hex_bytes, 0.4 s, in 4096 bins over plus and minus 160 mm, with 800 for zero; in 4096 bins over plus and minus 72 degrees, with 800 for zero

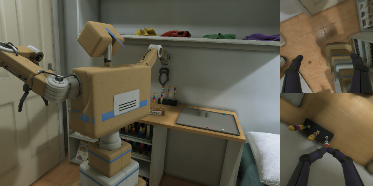R 229 339 1683, 0 100 1, -99 0 -17, 0, tips 0 -6 146, 0 7 146. L -593 385 1052, 0 100 0, 61 0 79, 126, tips 0 75 146, 0 -74 147. Base. Camera 521, 1 25 97, 100 -5 0

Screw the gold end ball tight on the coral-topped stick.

80A80583180D809C2FFFF8008008008008008008007F2803800800800000800800800800800800800800800
